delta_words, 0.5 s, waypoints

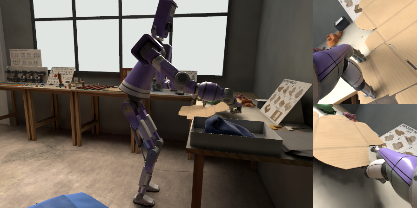R 536 348 1344, 19 96 18, 71 -26 65, 0, tips 32 78 96, 27 144 97, 5 40 64, -10 38 58. L 368 349 1744, 2 100 1, -98 2 22, 89, tips 14 5 125, 24 -96 125, 6 -101 125, -10 -41 65. Base. Camera 1165, 0 20 98, 100 -2 0

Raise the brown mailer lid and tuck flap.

R left 16 up 40 away 2 tipaway 0t500500500i500500500m500500501r500501500 L left 2 down 12 away 1 tipleft 1 close 18t501487501i500504501m500507501r500500494 B500500500
